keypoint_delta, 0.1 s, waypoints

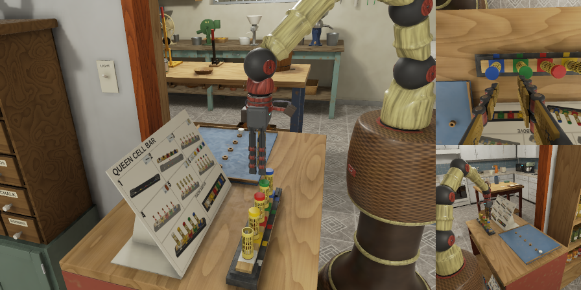R 99 441 828, 0 100 0, -29 0 -96, 35. Base. Camera 595, -2 42 91, 100 4 0

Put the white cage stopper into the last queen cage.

R478504576494501507509501494 B500500500
